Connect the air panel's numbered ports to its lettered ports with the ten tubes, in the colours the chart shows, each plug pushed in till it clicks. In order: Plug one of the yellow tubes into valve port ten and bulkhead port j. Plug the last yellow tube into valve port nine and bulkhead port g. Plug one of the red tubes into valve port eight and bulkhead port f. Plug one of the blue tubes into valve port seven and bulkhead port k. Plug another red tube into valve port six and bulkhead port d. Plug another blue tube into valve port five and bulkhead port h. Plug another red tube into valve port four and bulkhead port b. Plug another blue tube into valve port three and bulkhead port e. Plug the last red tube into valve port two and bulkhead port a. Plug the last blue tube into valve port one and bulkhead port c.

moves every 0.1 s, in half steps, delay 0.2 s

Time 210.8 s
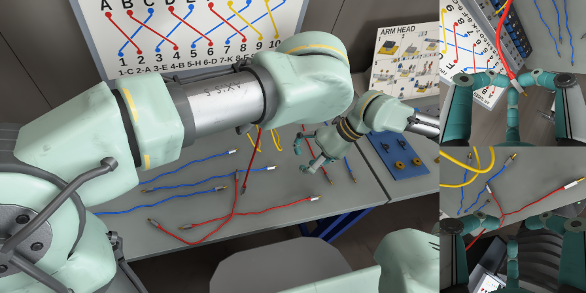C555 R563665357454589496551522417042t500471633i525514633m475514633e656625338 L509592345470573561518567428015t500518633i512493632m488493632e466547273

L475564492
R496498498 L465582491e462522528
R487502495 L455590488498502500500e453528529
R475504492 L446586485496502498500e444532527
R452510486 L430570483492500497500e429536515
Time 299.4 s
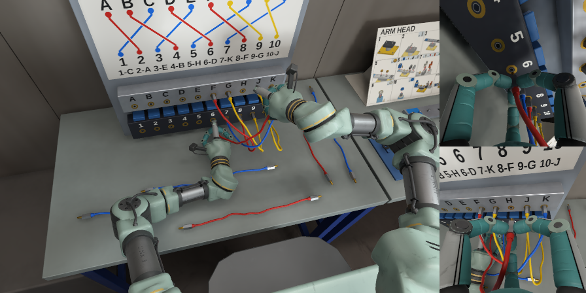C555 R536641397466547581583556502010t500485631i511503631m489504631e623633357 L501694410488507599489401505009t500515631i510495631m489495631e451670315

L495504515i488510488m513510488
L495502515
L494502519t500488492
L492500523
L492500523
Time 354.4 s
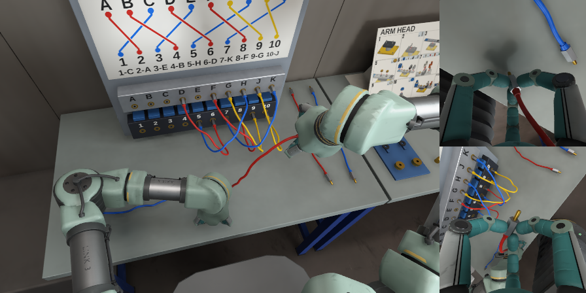C555 R550622346502586551521550416014t500483633i512507632m488507632e617583326 L502706331503599513500487599010t500515631i511494631m490494631e432638315

L498484496
L496470496i490506493
L492456497498502500500
R496506496 L480440498498506500500e479464492
R489524495496500498500 L464430497496510502500
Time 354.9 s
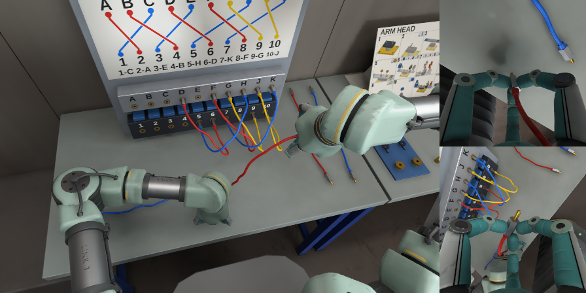C555 R550622346502586551521550416014t500483633i511507632m488507632e617583326 L502704331503599513500487599009t500514631i511494631m490495631e431637315

R481552494490500497500 L445424495494514503500
R469586491484500496500 L431420495492518503500
R461614490478500496500 L425420495490520503500
R455634488475500494500 L423418495490520505500i490507491m511507492
R455642488473500495500e440596566 L423420495490520505500t500491495i488508489m512508490
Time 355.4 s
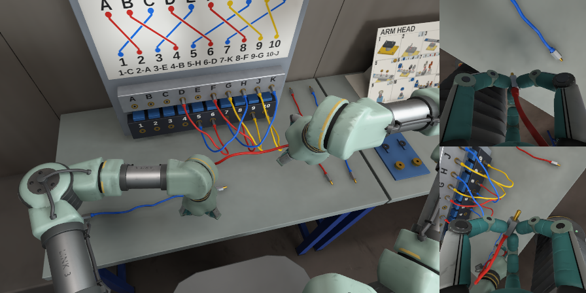C555 R547632345503589545521544413014t500483633i511507632m488507632e614586330 L492688330503600509510491599009t500514631i511494631m490495631e423626311

R453644488473500495500e438610564 L427420495490520505500t500490493i486509487m514509488
R453644488473500495500 L433426494490518503500t500489493
R453644488473500495500 L445438495492514503500m515510488
R455646488473500495500 L461456496496510502500t500491494i487509488m513509489
R455646488473500495500 L478474496498506502500t500494496i491507492m509507493
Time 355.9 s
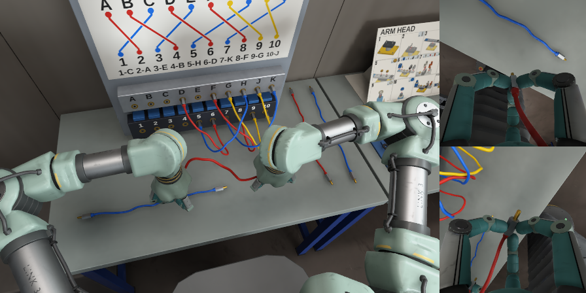C555 R536665343508596526523524405014t500483633i511507632m488507632e601606343 L476671330501600502525498597009t500514631i511494631m490495631e412614301

R457640490475500494500e449632517
R463628491478498496500e456628506
R473610493484498498500e472610499 Lt500493496
R483586494490500499500e483586494
R491562495
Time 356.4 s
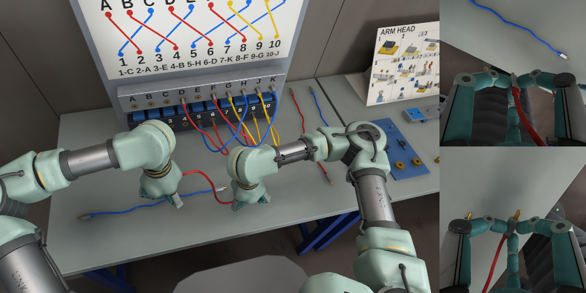C555 R527696340513599506524503403014t500483633i511507632m488507632e589633349 L471667329501600500528500596009t500515631i511495631m490496631e409611297

R498538496498500500500
R500522498
hold
hold
hold
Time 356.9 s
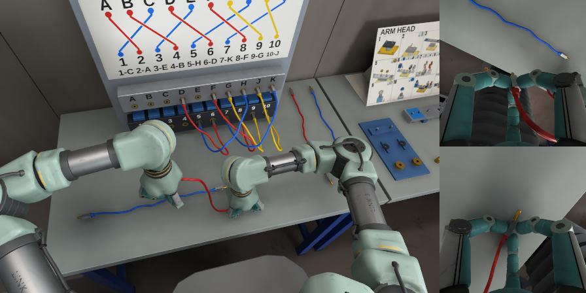C555 R525708339514599503524499403014t500483633i511507632m488507632e587646348 L472667329500600500528500596009t500515631i511495631m490496631e409611297

hold
hold
R502498498
hold
Rt500507495i499494497m501495498 L504498498i491507491m508508493
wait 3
Rt500506496i499496498m501496498
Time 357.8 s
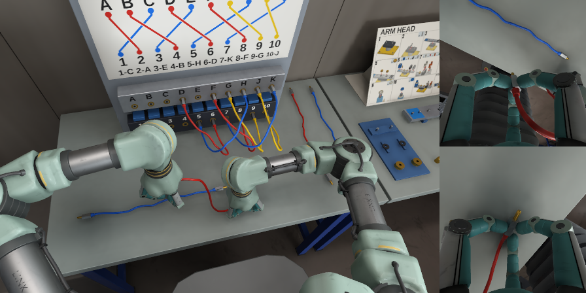C555 R525709340513599503524500403014t500483632i511507632m488507632e587647348 L472667329500600500528500596009t500515631i511495631m490496631e409611298

R502498498t500502498i500498499m500499499 L500496498
R504498500t500499500i501500500m499500500
R506496499t500498500i502501500m498501500 Li492507492
R506496499t500497500i503502500m497502500
R508494499t500496500i504502500m496502501
R512488501t500489500i511506500m489506501 L502496498
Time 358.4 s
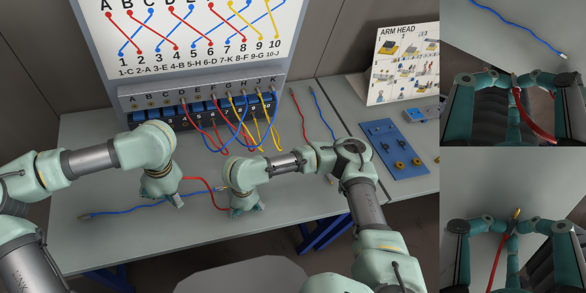C555 R526709340513599503524500403017t500481632i513508632m487507632e587647347 L472667329500600500528500596009t500515631i511496630m489496631e409610297

R518474502i511506500m490506501 L500492498
R528450501499494510500t500494500 L498482496
R536426501498486520500t500499500m496503500 L496472496
R544404498498476538500m498501500 L493460495
R548388495497466555500e642502450 L491454495
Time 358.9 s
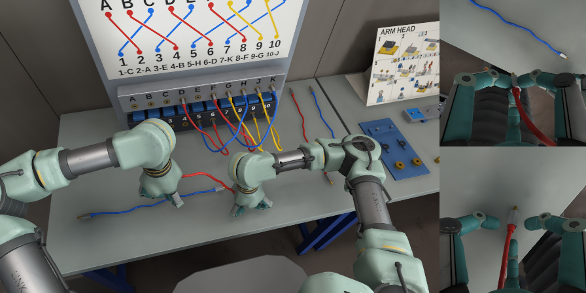C555 R529703341510599503526500403041t500470632i524514632m476514633e591644347 L471666329501600500528500596009t500515631i511496630m489496631e409610297

R548384493498460564500e654524431 L491458495
R543388492500460566500 L494468497
R532408495501468556500 L498480498
R522434496502476542500 L498490498
R510462497502486524500
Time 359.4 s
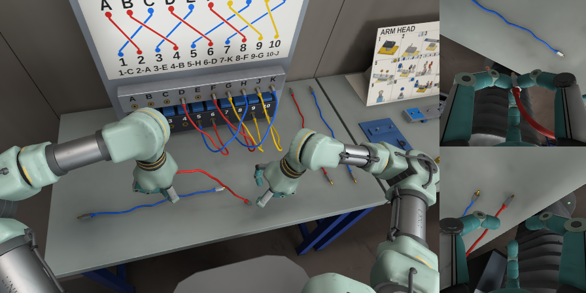C555 R538679340468595499547515413042t500471632i525515632m475514633e621644337 L470658329500600500528499596009t500515631i511496630m489496631e408604294

Lt500492495i493507493
hold
hold
hold
hold
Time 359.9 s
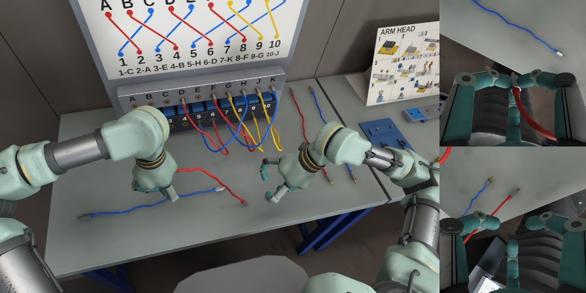C555 R540673339455589497551523417042t500471632i525515632m475514633e631646330 L470657329500600500528500596009t500515631i511496630m489496631e408603294

hold
R498498496
hold
hold
R498498496
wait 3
R496512498501502494500
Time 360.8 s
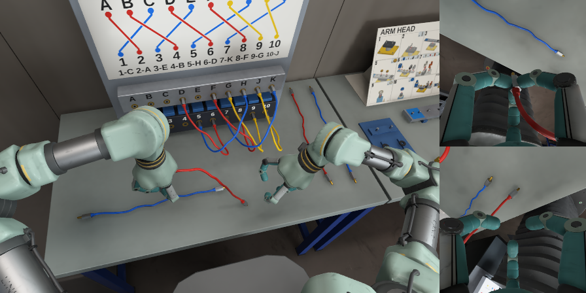C555 R539673339455589497551523417042t500471632i525515632m475514633e630646330 L470657329500600500528500596009t500515631i511496630m489496631e408603294

R490530499503504488500 Lt500491494i493506494
R480558502506508475500
R474578502509512465500
R466596505512514457500 L498498498
R464602503514516454500
R460594506514514460500
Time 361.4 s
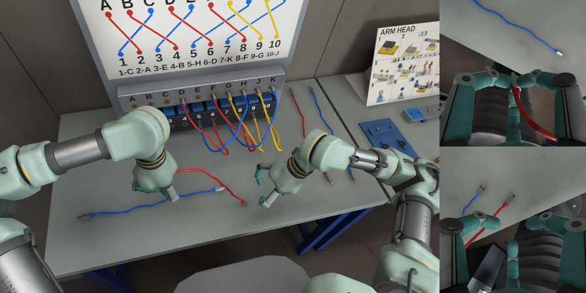C555 R537682340466594501550519416042t500471632i525515632m475514633e624647334 L470657329500600500528500596009t500515631i511496630m489496631e408603294

R458578504511512471500
R458556504508506481500
R462538502
R468522501
R478512500
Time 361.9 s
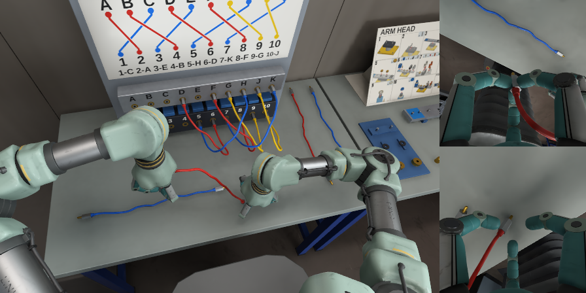C555 R529702342493599511546513412042t500471632i525515632m475514633e602651343 L469657329500600500528500596009t500515631i511496630m489496631e408603294

R488506499 Li494506495m508508493
hold
hold
hold
R500496498
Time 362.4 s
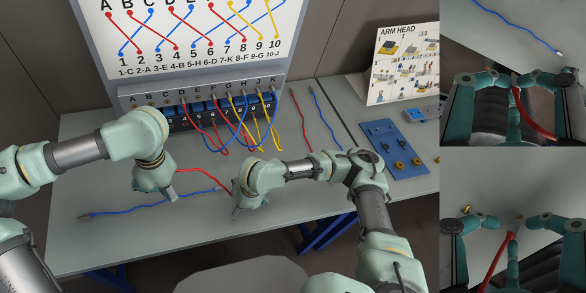C555 R524706342495599512547513412042t500471632i525515632m475514633e597654344 L469657329500600500528500596009t500515631i511496630m489497631e408603294

Re498510498
hold
hold
Rt500509500i493496500m507496500
Rt500513500i490494500m510494500
Rt500512500i490494500m511494500
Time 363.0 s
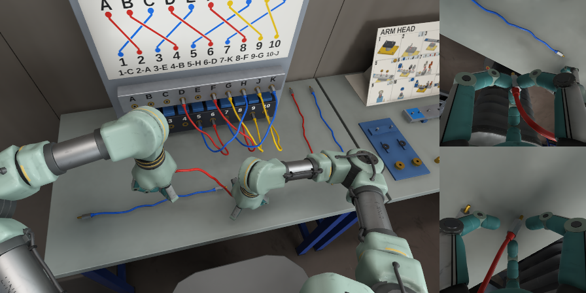C555 R524706342495599512547513412042t500471632i525515632m475514633e596655344 L469657329500600500528500596009t500515631i511497630m489497631e408603294

Rt500509500i490494500m511494500
Rt500507500i494496500m505497500
Rt500506500m505497500
Rt500499498i497498497m504498497
Rt500503494i489493491m512493490
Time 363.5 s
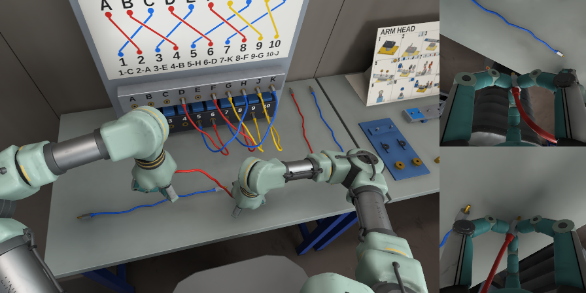C555 R524706342495599512547513412014t500486633i513508633m487507633e596655344 L469657329500600500528500596009t500515631i511497630m489497631e408603294

Rt500508491i483490485m517490484
Rt500508494i487493490m513492489
R502492498t500506496i490495493m510495493
R502482498
R500466500i490494492 L500500500502498500500
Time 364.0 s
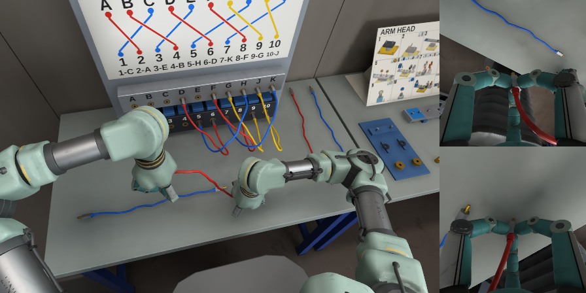C555 R524706342495599512547513412009t500486630i511506631m490505630e596655344 L469657329500600500528500596009t500515631i511497630m489497631e408603294

R498448502504498500500 L499506508508498501500
R493428509510492501500 L494520523522494502500
R486410519518484504500 L490538539538488502500
R477396532529478505500 L485554556552482501500
R470386543537470505500e481440512 L482564568562480500500
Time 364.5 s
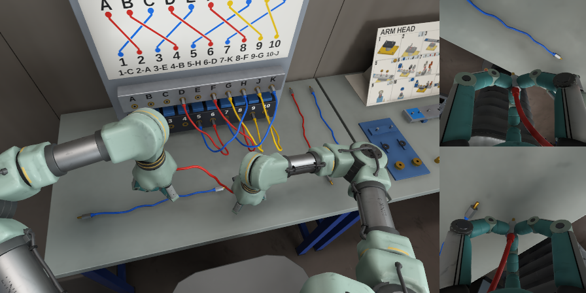C555 R524698343494599514548515413010t500486630i511506631m490505631e596648346 L469659331500600505527495596009t500515631i511497630m489497631e408605294

R466382547543468504500e479448510 L483568574566480498500t500489493i492506494m510510491
R467384549545466504500 L483568574568480497500t500488491i491507492m512510489
R469390549546468502500 L485564572568480496500t500486490i489508490m514511487
R470394547544470500500m509494494 L487562570566482494500
R472402545542474498500 L486558568562484492500
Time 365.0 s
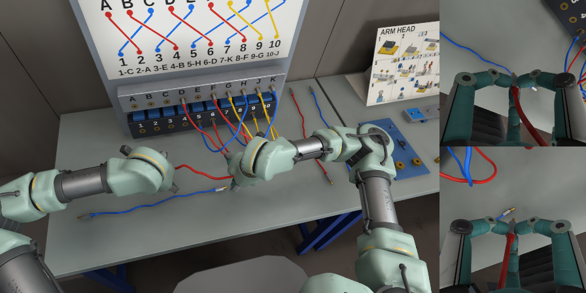C555 R517674353485592537564538433009t500486630i511506631m490505631e592634348 L465673347496588547513454588009t500515631i511497631m489497631e403623293

R472408547542476498500 L484554568560486492500t500487491
R473418553542478496500 L485548570560488492500
R473428559544478494500e480532504 L487544574559490490500e504576482
R474440569544478494500 L489538577561490490500e520600478
R478454581544478494500t500508496i488492490m511493492 L492532583561492490500i489507491m513511488e531598483
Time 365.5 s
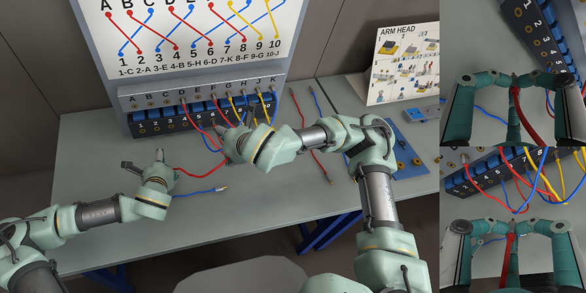C555 R510652365476575561575554463009t500486630i511506631m490505631e589627349 L461685364492558581500419558009t500515631i511497631m489497631e402649289

R484466588543482492500t500509494i487491488m513492490 L500530584557494490500
R492476587539484492500t500510493i485490486m514491488 L512522587553496491500
R507484572531488493500 L536518579541498492500
R525490550522492496500m514491489 L561514569528498495500
R537494529512496499500 L576508557
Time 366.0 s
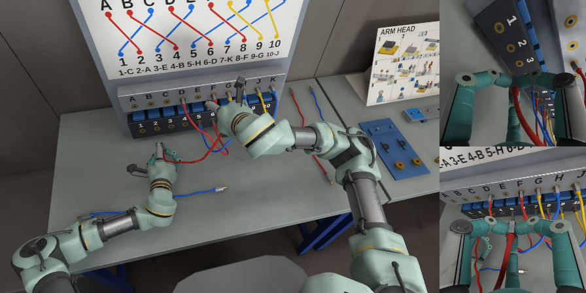C555 R505642383469555577582557493009t500486630i511506631m490505631e585641349 L460691383489519598491402518009t500515631i511497631m489497631e408668287

R537496512t500507496i490492491m510493493 L577504547506500499500
R531496505i490493492m509494494 L564500538t500489492i491506493m511510490
R516496500 L545500530t500491494i495504496m508508493e550500535
R508498499 L528498521e535494527
L515498515
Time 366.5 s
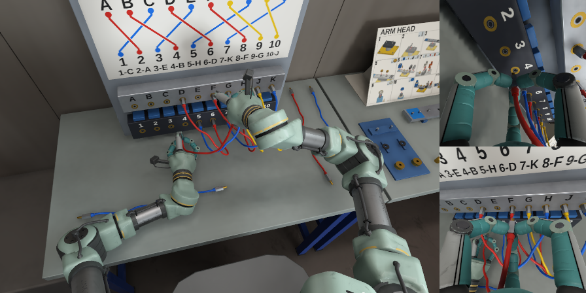C555 R511641391467548581583556502009t500485631i511505631m490505631e592645347 L474694396489507599489401506009t500515631i511497631m489497631e425676297

R500496496 L507498507
hold
hold
hold
hold
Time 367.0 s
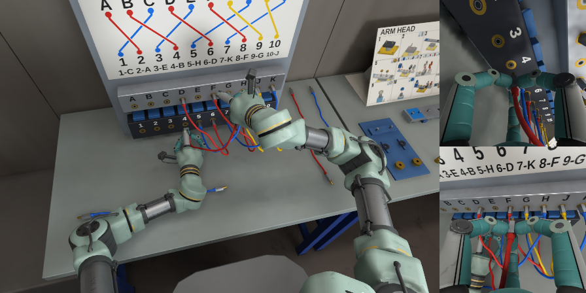C555 R512641392467548581583556502009t500485631i511505631m490505631e594645347 L478694400489507599489401506009t500515631i511497631m489497631e429675300

hold
L498496498
Ri491492491m508493493
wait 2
L497498508500496502500
L494500519500492502500
L493502527500490502500
L493502527500492502500m509508492
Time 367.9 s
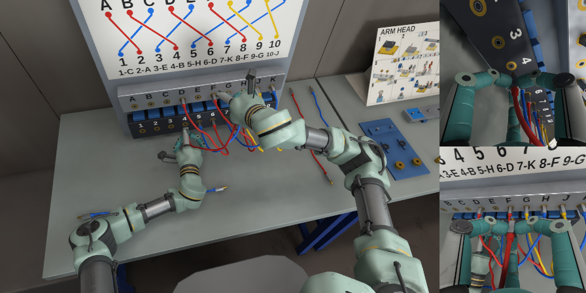C555 R512641392467548581583556502009t500485631i511505631m490504631e594645347 L477694401487507599489401505009t500515631i511497631m489497631e431675301

L494502523
L494500517500498500500
L495500515
L495500515
L494500519i493505495m510509491
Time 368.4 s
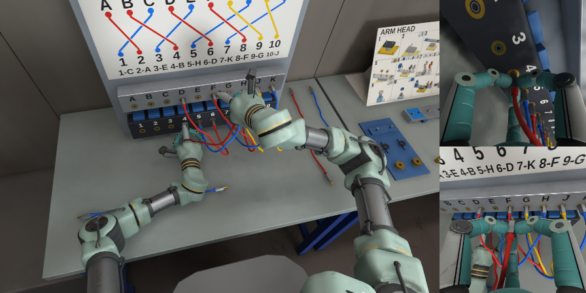C555 R512641392467548581583556501009t500485631i511505631m490504631e594645347 L476695406483507598490401505009t500515631i512496631m489497631e434675303

L492500523t500489493i491506493m512510489
L492500523t499488492i489507492m514511488
L492500523i488507491m514511487
hold
hold
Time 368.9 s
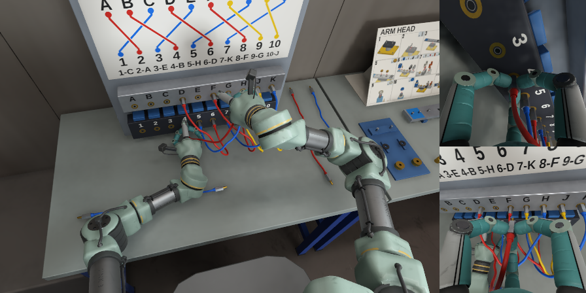C555 R512641391467548581583556502010t500485631i511505631m490504631e593645347 L475695409484506598490401505009t500515630i512496630m489497630e435674304

Lt500489494i483506488m517507487
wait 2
L496498500
L499496490
Ri491493492m508492493 L499496488
hold
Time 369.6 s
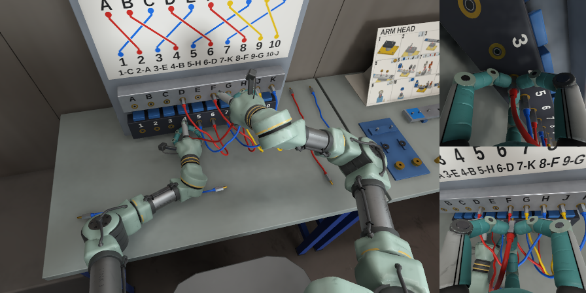C555 R512641391467548581583556501010t500485631i511505631m490504631e593645347 L475695410483506598490401505009t500514630i512496631m490496631e436674305

Lt500493495i487505490m513506490
hold
Lt500492494i485506489m515507488
Lt500493495i488505491m512506491
L499498494t500498498i496502497m504502497
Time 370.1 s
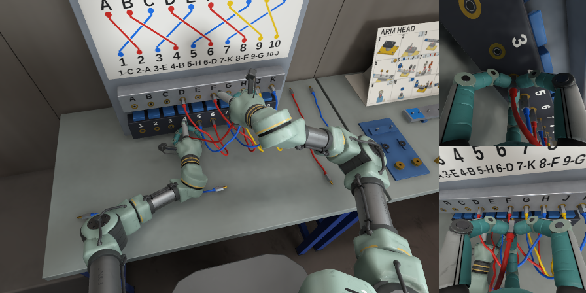C555 R512641392466548581583556502010t500485631i511505631m489504631e594645347 L475695409483507598490401505009t500514631i512496631m490496631e435674304

Lt500501500i501500500m499500500
L500498496t500502500i502499500m498499500
L500498498t500503500i503498500m498498500
Lt500504500i504498500m497498499
L500498498t500512501i510493501m488491500
L501496488t500512502i510492501
L500496474t500509502m490493501
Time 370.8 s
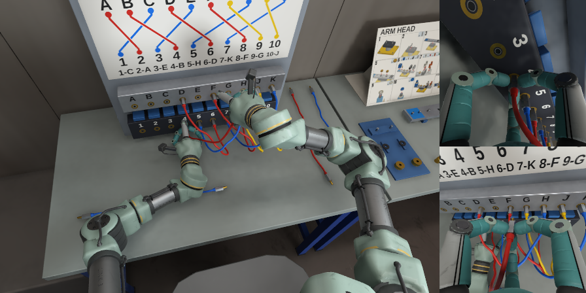C555 R512641391467548581583556502010t500485631i511504631m489504631e594645347 L475695409483507598490401505016t500517631i515494631m487494632e435674304

R498498496 L491496451
R491496495 L481496431t500501500e457510470
R475496492502500502500 L467490411494500499500i501499500
R455494490504500502500 L454482398488500497500
R429494489506500501500 L447470385475498494500
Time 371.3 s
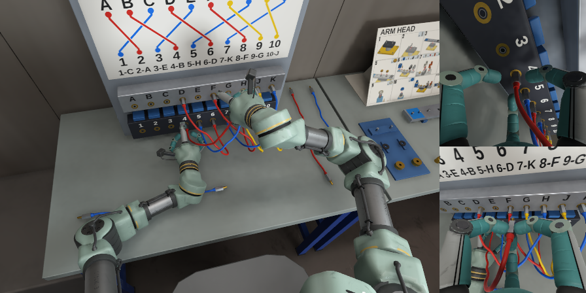C555 R512641392467548581583556501010t500485631i511504631m489504631e593645347 L474695402483507598490401505041t500529633i524486632m475486632e431676300

R406492487508500501500 L444460379467498493500
R388492485508500501500e392506506 L444450375459498492500e415462448
R380492481510500501500e384504501 L442446375455498494500e421450453
R378492482510500503500e383502495 L436442380453494496500e428442461
R380490481510500503500e391494490 L431442386454492500500
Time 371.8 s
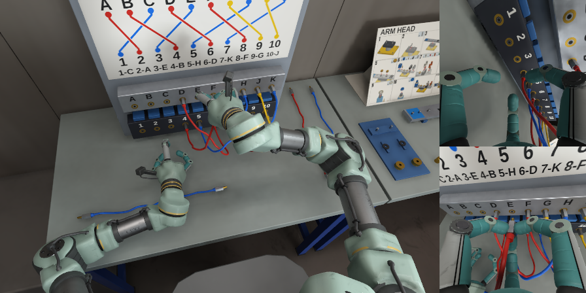C555 R496640390466544583582556504010t500485631i511504631m489504631e578645349 L463690378483526595485404524042t500529633i525486632m475486632e412673287

R388492483508498503500t500509495i488495492m513495491e398494486 L430446398454492502500
R400494485508498503500t500510494i486494490m515494489 L431450410452492503500
R412498488510500503500t500512493i484493488m517492487 L434454422450492503500
R423506491510500503500t500513492i483491486m518491486 L437454428450492501500
R433524496514500503500t500509494i486493490m514493490 L437456428454492502500
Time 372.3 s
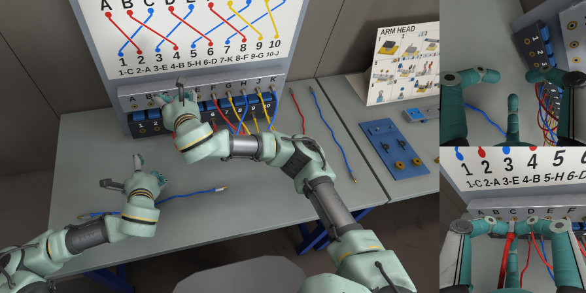C555 R469639386465538586582557508009t500486631i511505631m490505631e554644346 L448679353480557580482418554042t500529633i525486632m475486632e397659279

R446542503518500504500t500508495i487494491m513493491 L439456428460492502500
R463566510525498506500t500509494i486493490m514492490 L450464438470494501500
R479580516527498507500t500508496i488494492m512493492 L466474455480496500500
R492584521527498507500t500508495m513493491 L484484475488498501500
R498576522523500506500t500508496m512493492 L495492490
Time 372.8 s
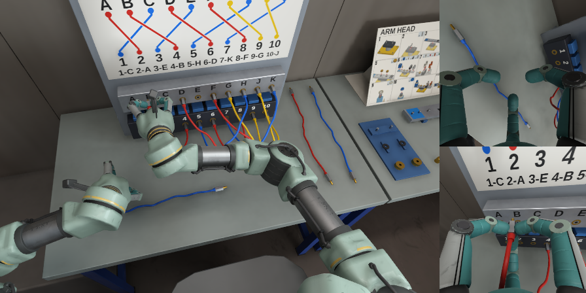C555 R454645387465526590580558515009t500486631i511505631m490505632e543647342 L434671337476579557480439576042t500529633i525486632m475486632e388639272

R498560518518500504500
R500542516515500505500i489495492m512494492
R499526510
R501512508506498503500t500507496i489495493m511494493
Ri490495493
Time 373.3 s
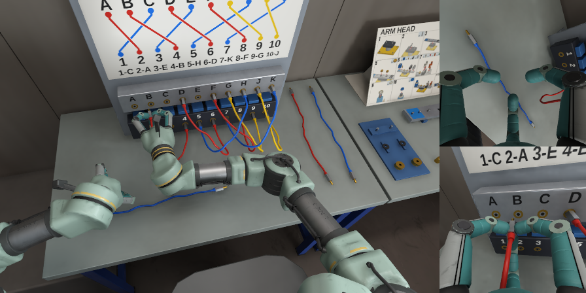C555 R452661392464509593578558525009t500486632i511505632m490505632e544656340 L431670334475581552479443579042t500529633i525486632m475486632e387636269

R502500502
R502498498500500500500
Ri490495493m510494493
hold
R504496498t500506496
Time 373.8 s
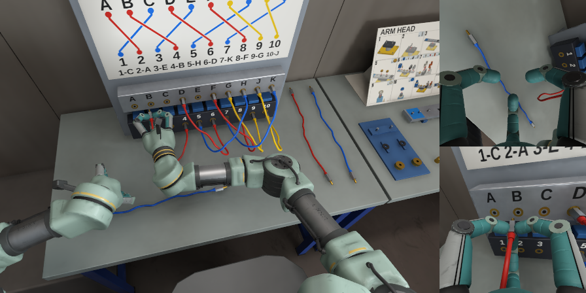C555 R452663393463506593577558527009t500486632i511505632m490506632e544657340 L431670334475581552479443579042t500529633i525486632m475486632e387636269

hold
L506496497
L508496499
hold
hold
hold
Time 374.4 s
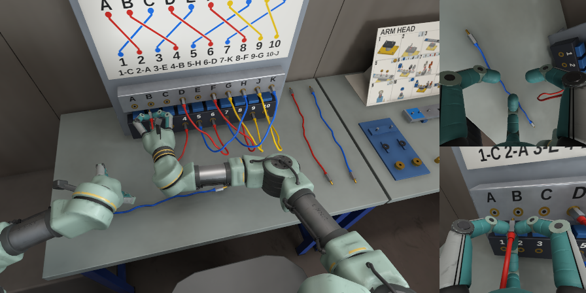C555 R452663393463506593577558527009t500486632i511505632m490506632e544657340 L432670334475581552479443579042t500529633i525486632m475486632e387636270

R503498510502508500500
R502498520504514500500
R502498526504516500500
R502498526504512502500
R502496522502508502500
R500496520
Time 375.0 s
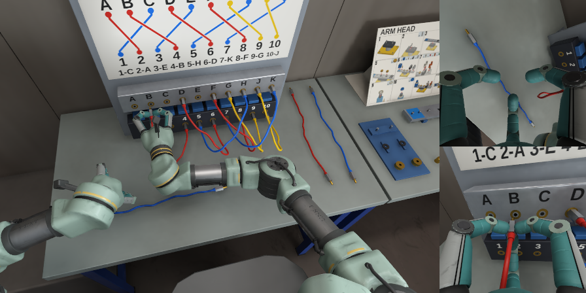C555 R452663396469505595579557523009t500486632i511505632m490506632e541657339 L432670334475581552479443579042t500529633i525486632m475486632e387636270

R500496518 L504496498
R498496516
R498496518t500507496m511494493
R496496522t500508495i489494492m512493491
R498498522t500509495i487493491m514492490
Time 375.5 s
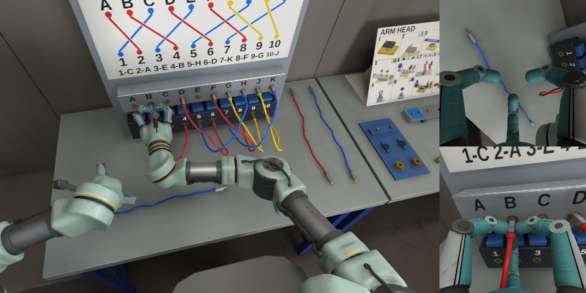C555 R452663400472504596579558520009t500486632i510505632m490505632e538656338 L432670334475581552479443579042t500529633i525486632m475486632e387636270

R498498522t500510494i486493490
R500498520i485492489m515491489
Rt500510494
R501498512m516491488
hold
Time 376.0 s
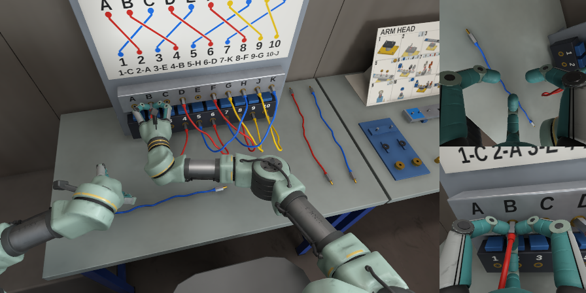C555 R451663403472504596579558521009t500486631i511506632m490506632e537655338 L432670333475581552479443579042t500529633i525486632m475486632e387636270

hold
R500498500
R501498488
R501498486
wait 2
Rm514491489
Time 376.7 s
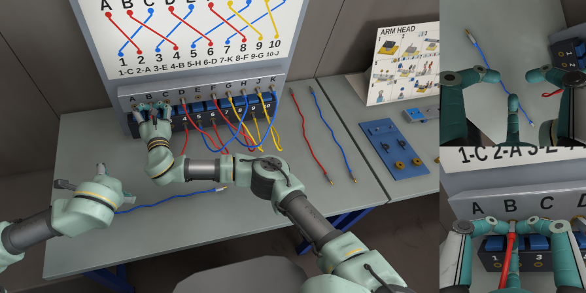C555 R451663403473504596579558520009t500487631i511506632m491506632e537655338 L432670334475582552479443579042t500529633i525486632m475486632e387636270

Rt500509494i486492489m513492489
Rt500507496i489494492m510494492 L500500496
R499496492t500502499i496498498m504498498 L487512495490500497500
R499496494t500499500i501500500m499500500 L471532493476500496500
Rt500498500i502501500m498501500 L443562491455500492500
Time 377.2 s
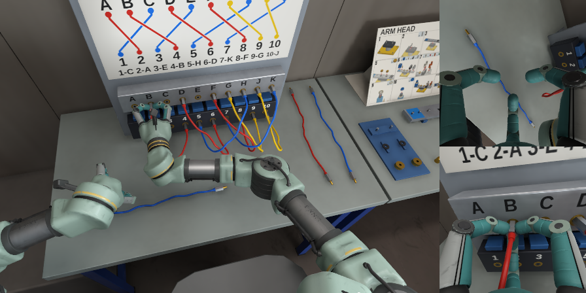C555 R451663403473504596579558520009t500486632i511506633m491506633e537655338 L432670334475581552479443579042t500529633i525486632m475486632e387636270

R500498498t500497499i503502499m497501499 L421588490439500490500
Rt500496499i503502499m497502499 L409602489430502487500
R502498496t500488500i511507499m488507499 L414598488432502486500
R509494485t500488502i515509499m487507500 L435572490449502489500
R517490468i510506500 L459544492467500493500
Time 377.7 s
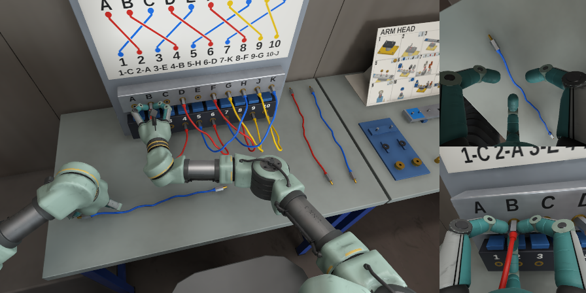C555 R450663402472504596579558521016t500483632i514508633m488508633e537655338 L419685331481596521477474594042t500529633i525486632m475486632e386640266

R531478449500500500500 L483518494
R546462433498498500500t500499499i500500501m498501500 L496504496
R561438424492496497500 L502498498
R573418419484492496500t500500499
R576402414473484493500i499500500e556484523
